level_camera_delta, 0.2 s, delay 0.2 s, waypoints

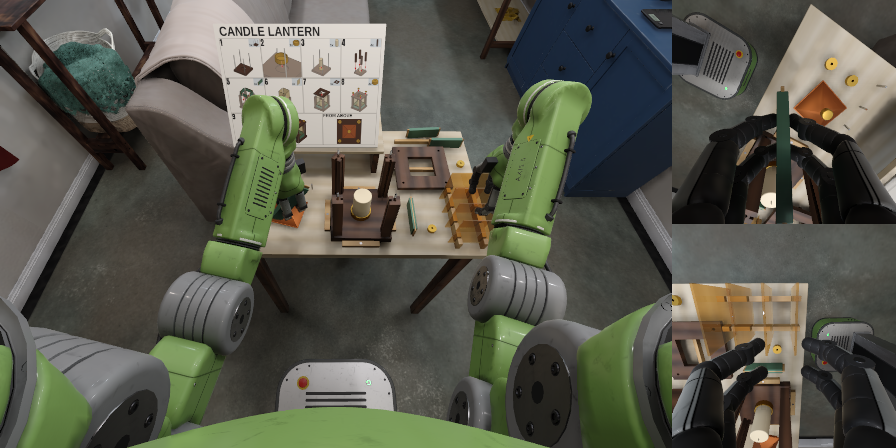R 345 568 396, 0 100 0, 2 0 -100, 40, tips 19 -28 147, 18 28 147, -18 28 147, -18 -28 147. L -109 590 391, 0 100 0, -47 0 88, 7, tips 19 10 146, 18 -13 146, -18 -6 145, -18 5 144. Base. Camera 1554, 0 87 50, 100 0 0

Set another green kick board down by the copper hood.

R500501501500500500499i500500500m500500500r500500500 L475553485500541500493t499490495i498516493m500512494r500491496 B501500500
